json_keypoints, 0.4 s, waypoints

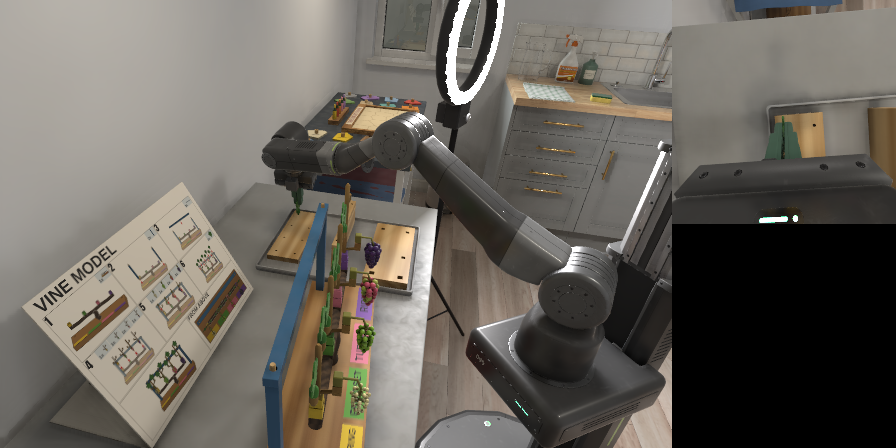R 384 -703 68, -17 -25 -95, -83 56 0, 2. Base. Camera 742 434 692, -34 -79 -51, -93 37 4
{"arm": {"points": [405.2, -672.7, 182.5, 393.3, -709.2, 68.3, 375.5, -697.1, 68.3]}, "base": [0.0, 0.0, 0.000]}

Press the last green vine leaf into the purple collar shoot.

{"arm": {"points": [403.7, -634.3, 251.0, 391.5, -670.4, 136.8, 374.9, -659.4, 136.8]}, "base": [-0.2, 0.0, 0.000]}
